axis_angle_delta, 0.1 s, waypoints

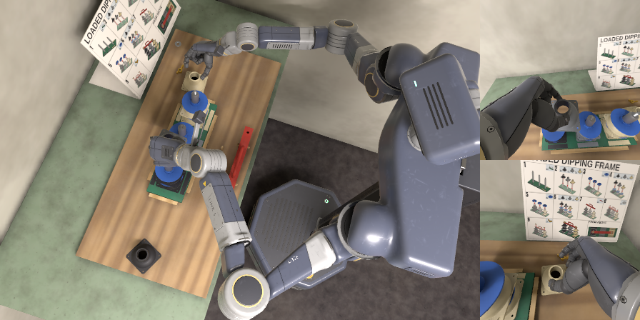R 635 -245 101, 17 47 -87, 94 -34 0, 35, tips 15 12 124, 15 82 126, 6 43 74, -10 40 66, -22 39 60. L 594 85 272, 13 -48 -87, -96 -26 0, 19, tips 15 -23 124, 15 -69 125, 6 -45 63, -10 -43 56, -22 -42 51. Base. Camera 378 457 1343, 1 -34 -94, -95 -30 10

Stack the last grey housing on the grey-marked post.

right position: 0.0 0.0 0.1; rotation: 0.39 0.91 0.17 0.3; gripper: 3.5; thumb: 0.0 -0.1 0.0; index: 0.0 0.0 0.0; middle: 0.0 0.0 0.0; ring: 0.0 0.0 -0.1; little: 0.1 0.0 0.0
left position: -0.3 -2.9 -0.1; rotation: -0.11 0.00 -0.99 3.4; gripper: 0.3; thumb: 0.2 -1.8 -0.4; index: 0.2 1.7 -0.5; middle: 0.0 0.1 0.1; ring: 0.0 0.0 0.0; little: 0.1 0.1 0.1
base: 0.0 0.1 0.0
